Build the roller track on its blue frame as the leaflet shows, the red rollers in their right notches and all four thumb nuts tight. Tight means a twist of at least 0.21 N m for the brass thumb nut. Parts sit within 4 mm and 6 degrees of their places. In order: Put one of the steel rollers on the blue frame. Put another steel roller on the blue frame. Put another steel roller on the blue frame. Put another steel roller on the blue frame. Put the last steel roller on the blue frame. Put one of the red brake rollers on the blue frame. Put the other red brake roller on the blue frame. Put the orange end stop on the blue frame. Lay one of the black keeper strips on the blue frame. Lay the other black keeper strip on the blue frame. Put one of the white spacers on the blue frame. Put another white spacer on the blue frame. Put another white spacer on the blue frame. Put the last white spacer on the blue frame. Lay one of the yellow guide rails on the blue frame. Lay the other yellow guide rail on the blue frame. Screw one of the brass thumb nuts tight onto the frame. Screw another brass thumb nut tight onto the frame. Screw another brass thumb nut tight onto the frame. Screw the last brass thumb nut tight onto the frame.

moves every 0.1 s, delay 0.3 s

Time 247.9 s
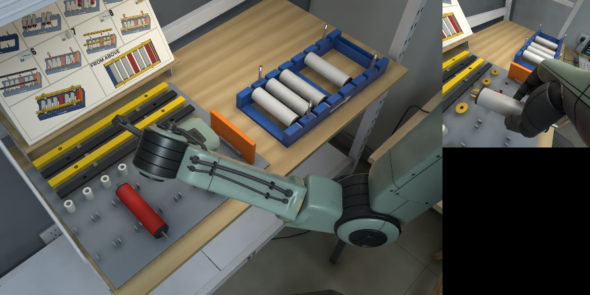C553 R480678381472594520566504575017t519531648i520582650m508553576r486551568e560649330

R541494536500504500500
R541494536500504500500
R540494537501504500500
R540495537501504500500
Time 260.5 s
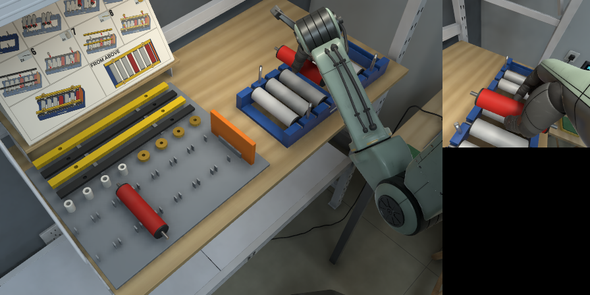C553 R553674447477594525574501567018t519530649i520580650m508554576r486551567e581652337

R508518508
R503508503
hold
hold
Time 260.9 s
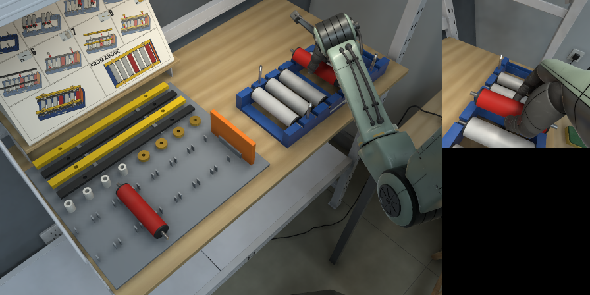C553 R564685457477594525575501566018t519530649i520580650m508554576r486551567e582652339

R499507500501501500500
R498513500501501501500
R499516500501501501500
R500516500t504520495
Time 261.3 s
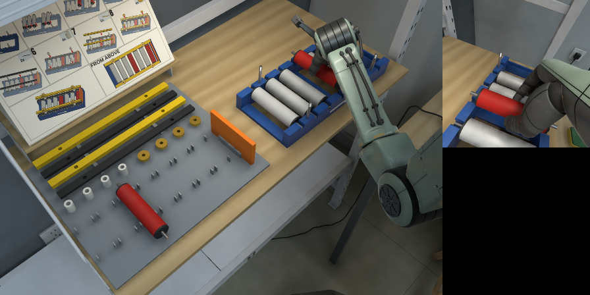C553 R565687458477594526575500566018t519530649i520580650m508554576r486551567e582652339

R500514499
R500510499
R500506499
hold
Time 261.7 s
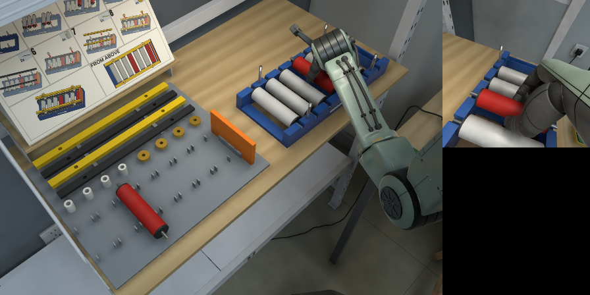C553 R564694458477593527576500565018t520530649i520580650m508554576r486551567e582652338

hold
R500505500t501510498i501491498
R500504500t500501500i500501500
Rt500499500
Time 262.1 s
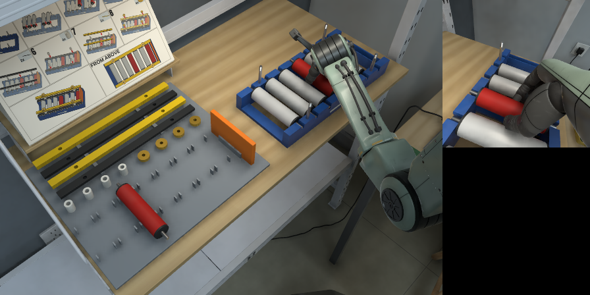C553 R564696458476593528576500565018t520530649i521580650m508554576r486551567e583652338

R500502499i500501500
R500501499t500498500i500501500
R500500500i499502500
R500498499t500495500i499504500
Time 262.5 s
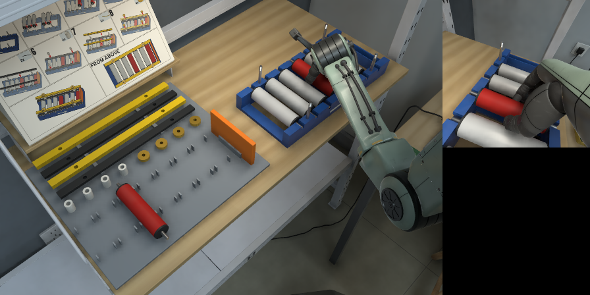C553 R564696458477593528576500565019t520530649i521581650m508554576r486551567e583652338

R500496499t500494500i499505500
R500495499t501494500
R500493500t500494500i500504500
R499486499t500495500
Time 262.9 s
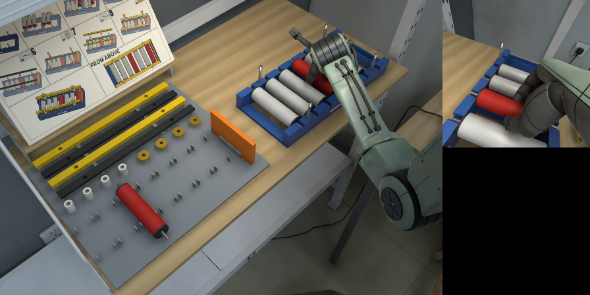C553 R564695458477593527576500565020t520529649i520582650m508554576r486551567e583652338

R496479497t500498500i500499500m500500501r500500501
R486479488t500503500m500499506r500498506
R474484477t499504500m500500507r500497508
R466490469499499500500m500500507r500497508
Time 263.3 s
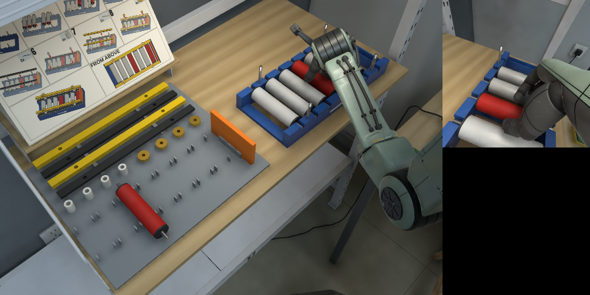C553 R564691458477593527576500565028t521523648i520587650m508554576r486551567e582652338

R461495465m500500503r500499506
R459497463m499500503r500500504
R459498463m499500503
R459497464500499500500r500500501
